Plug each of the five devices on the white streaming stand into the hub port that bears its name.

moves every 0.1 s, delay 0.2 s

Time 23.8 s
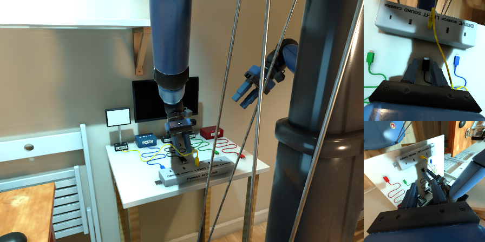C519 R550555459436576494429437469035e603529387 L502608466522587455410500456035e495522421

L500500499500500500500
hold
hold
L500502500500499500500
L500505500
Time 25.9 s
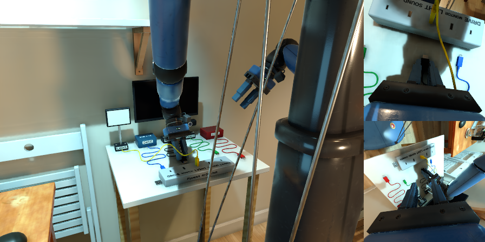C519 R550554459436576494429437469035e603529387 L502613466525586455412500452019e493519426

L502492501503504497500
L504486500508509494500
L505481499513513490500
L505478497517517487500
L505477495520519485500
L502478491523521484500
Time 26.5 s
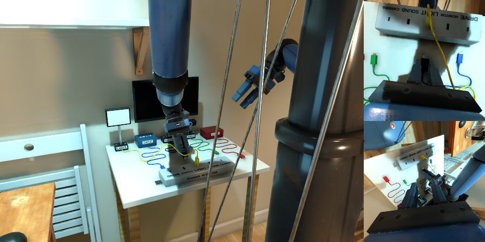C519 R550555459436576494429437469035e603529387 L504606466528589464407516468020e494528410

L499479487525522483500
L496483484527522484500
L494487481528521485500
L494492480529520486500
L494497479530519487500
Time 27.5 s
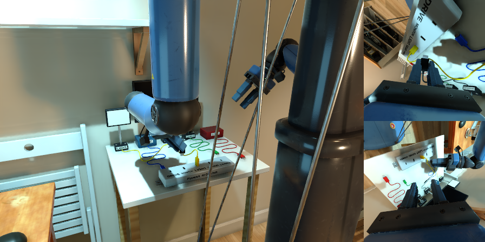C519 R550554459436576494429437469035e603529387 L501595448566572522440532573019e503534366

L502507484522511495500
L502505489516507497500
L502503493510504498500
L501501497505503499500
L500500499
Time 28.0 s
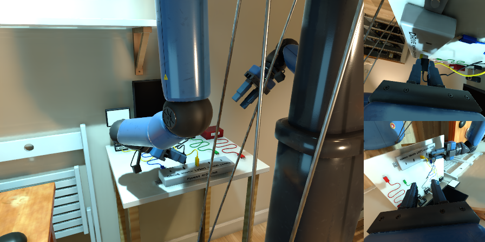C519 R550554459436576494429437469035e603529387 L502599440577553535457503590019e506534365

hold
hold
L500502500
L500505500
L500506500
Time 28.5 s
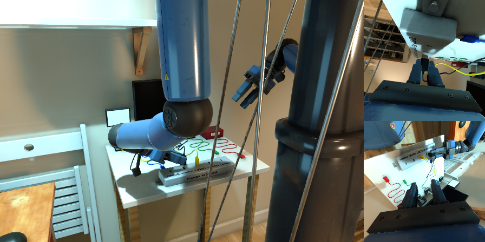C519 R550554459436576494429437469035e603529387 L503599439578551535459500591019e506534366

L500507500
L500508500
L500508499
L500509500
L501510500
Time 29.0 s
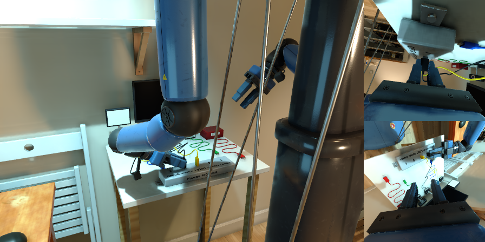C519 R550554459436576494429437469035e603529387 L503602439579550535459500591019e505534367

L501508500
hold
hold
hold
L501504500
L501502500
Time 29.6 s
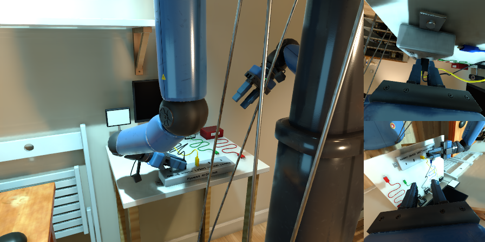C519 R550554459436576494429437469035e603529387 L503604439579549536459499591019e504534368

L501500500
hold
L500499500
hold
hold
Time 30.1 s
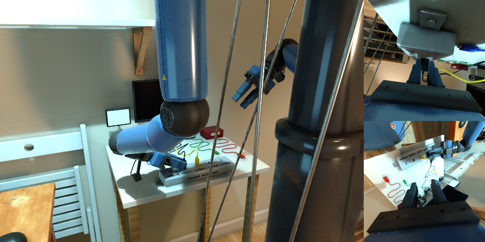C519 R550554459436576494429437469035e603529387 L503604439578551536459500591019e505534367

L500499500500500500516
hold
hold
hold
hold
hold
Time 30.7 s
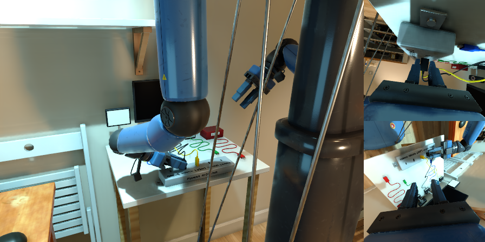C519 R550554459436576494429437469035e603529387 L503603439578551535459500591036e505534367

L498500499
L494499496
L489496493498499500494
L484494490496498501500
L482494491492496502500
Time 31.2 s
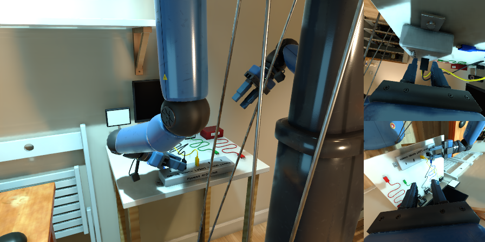C519 R550554459436576494429437469035e603529387 L500602437578552536458501591035e505534367

L482494495486494503500
L485496500479490505500
L488499507473487507500
L490501511470485508500
L490502513470484509500
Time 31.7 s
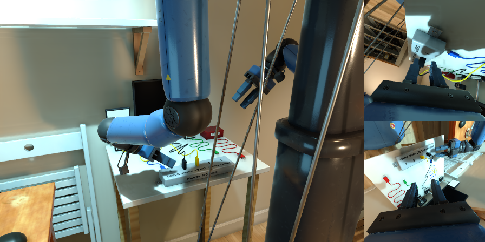C519 R550554459436576494429437469035e603529387 L492600435570565529446521582029e506534367

L491504513470483510500
L492505512471482510500
L494506511471482511500
L495506511472482512500
L495506511473482513500
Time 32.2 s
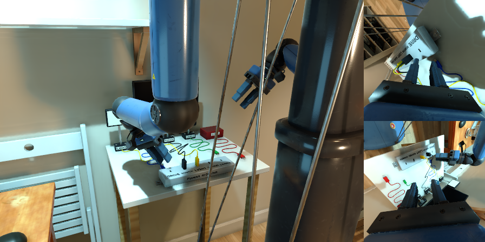C519 R550554459436576494429437469035e603529387 L487603442549587501418546534029e498535374

L496507510473481514500
L497506509473481515500
L497506509474481515500
L498505509476482515500
L498503507479484514500
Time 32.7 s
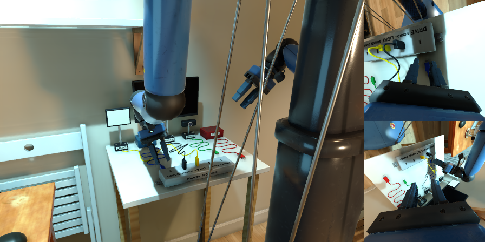C519 R550554459436576494429437469035e603529387 L484606448531590468405526482029e491533393

L499502505483487512500
L500501503488491508500
L500500501494495504500
L500500500
L500500500500500501500
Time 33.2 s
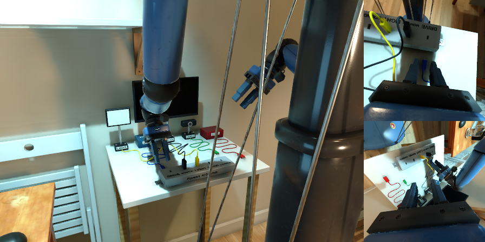C519 R550555459436576494429437469035e603529387 L484608450524583449409500458029e489528409

hold
hold
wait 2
L499500501
hold
hold
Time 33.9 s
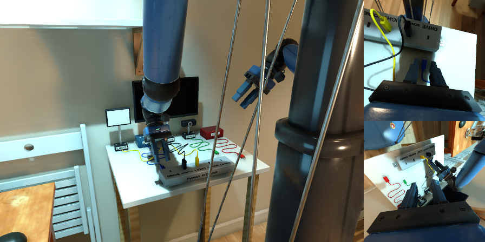C519 R550554459436576494429437469035e603529387 L484608450523583449409499458029e489528409

hold
L501502499
L501505499500500499500
L501508499499501499500
L500510499
L500509499
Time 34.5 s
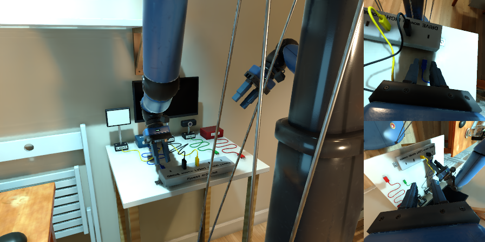C519 R550554459436576494429437469035e603529387 L484610450524582448409500458029e488527411

L500506500500500499500
hold
hold
hold
L500500499500500500470
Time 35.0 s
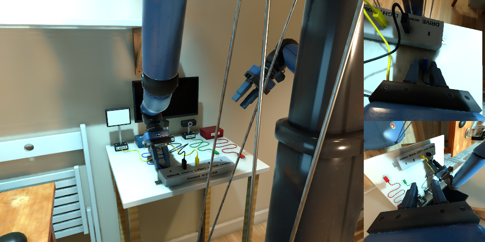C519 R550554459436576494429437469035e603529387 L484613450524582448409501459029e488526413

hold
hold
hold
hold
hold
hold
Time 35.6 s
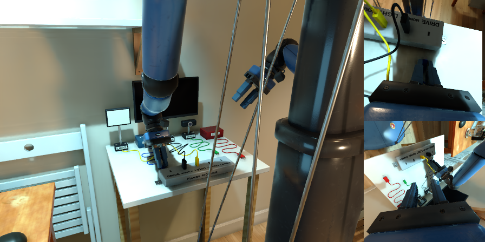C519 R550554459436576494429437469035e603529387 L484613450524582448409501459012e488526413

hold
L500497500501501499500
L500494500504503498500
L500491498508507494500
L500487497513512491500
L499486495519516487500
L500487493523519485500
L500488493526520484500
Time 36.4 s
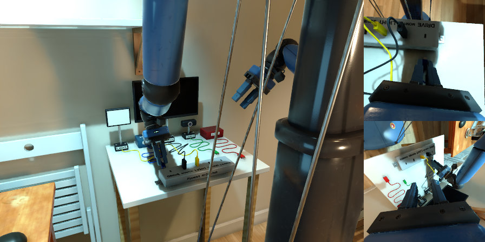C519 R550555459436576494429437469035e603529387 L484608449527587458405516473012e490531399

L501488493527520484500
L502489491527520486500
L503490490528520487500
L504492490528520487500
L505493490529520488500
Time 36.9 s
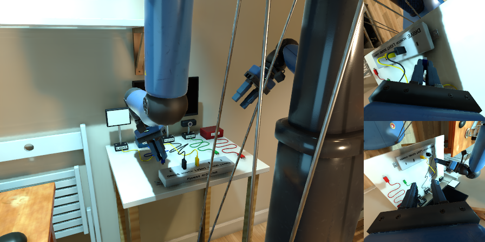C519 R550554459436576494429437469035e603529387 L484602445540591488411542520012e495535381

L506495489530519489500
L507497487530518490500
L507499487530517491500
L507501488528516492500
L507503489524514493500
